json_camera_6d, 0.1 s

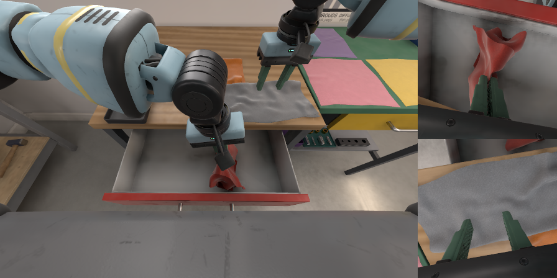R 171 -153 404, -1 50 87, -100 6 -5, 47. L 35 33 375, 22 51 83, -98 11 19, 3. Base. Head 0 60. Camera 1123, 0 -50 -87
{"right": {"position": [0.171, -0.153, 0.404], "rotation": [0.075, 0.865, -0.495, -0.997, 0.060, -0.047], "gripper": 0.047}, "left": {"position": [0.035, 0.033, 0.375], "rotation": [-0.011, 0.851, -0.525, -0.976, 0.105, 0.191], "gripper": 0.003}, "base": [0.000, 0.000, 0.000], "head": [-0.002, 1.046]}

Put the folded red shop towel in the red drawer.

{"right": {"position": [0.171, -0.153, 0.404], "rotation": [0.075, 0.865, -0.496, -0.997, 0.060, -0.047], "gripper": 0.047}, "left": {"position": [0.013, 0.040, 0.387], "rotation": [-0.013, 0.854, -0.520, -0.958, 0.137, 0.250], "gripper": 0.000}, "base": [0.000, 0.000, 0.000], "head": [-0.002, 1.044]}
